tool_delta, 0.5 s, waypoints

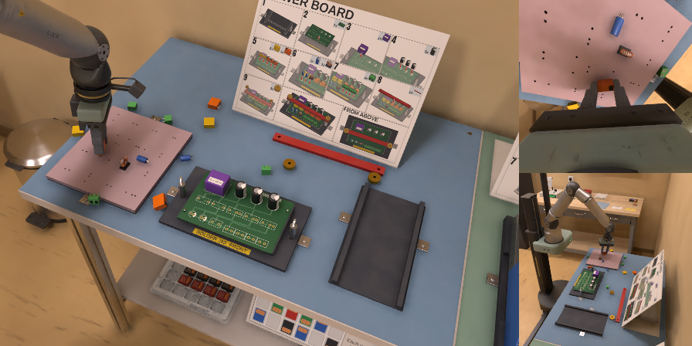R -302 731 692, -6 99 -16, 8 -15 -99, 28. Base. Camera 760, 4 76 65, 100 -6 0

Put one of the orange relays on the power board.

R498503498511505500472
